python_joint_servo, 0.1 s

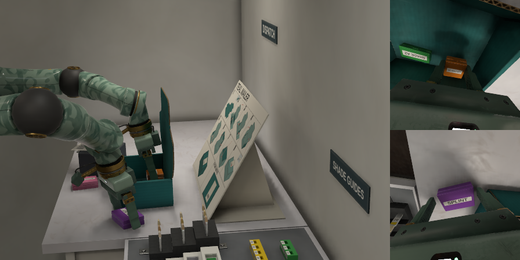R joints 117 44 -125 115 -118 66 -142, 490 -199 20, 20 6 -98, -29 96 0, 98. L joints 95 12 -92 76 104 -96 91, 590 33 40, 21 0 -98, 6 100 1, 45. Torso joints 270. Base. Camera 388 -1550 610, 20 94 -27, 98 -21 -3
right.servo_j([2.043, 0.762, -2.188, 2.010, -2.058, 1.150, -2.476])
right.gripper.move(0.098)
left.servo_j([1.665, 0.211, -1.614, 1.324, 1.822, -1.677, 1.592])
left.gripper.move(0.045)
torso.move(0.270)
base.move(0.000, 0.000, 0.000)

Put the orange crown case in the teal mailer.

left.servo_j([1.632, 0.205, -1.621, 1.311, 1.774, -1.642, 1.579])
left.gripper.move(0.039)
